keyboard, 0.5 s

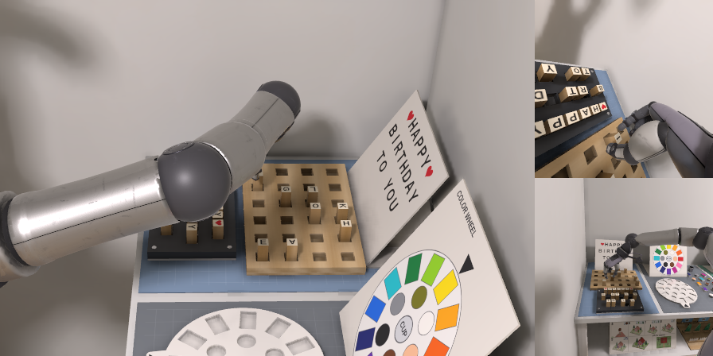R 6 848 1171, 9 100 4, -39 0 92, 14, tips 12 21 105, 13 58 106, 5 37 62, -8 34 55. Base. Camera 927, 2 60 80, 100 -4 0

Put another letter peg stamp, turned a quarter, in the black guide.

> d10 f9 w21 e14 j4 x1
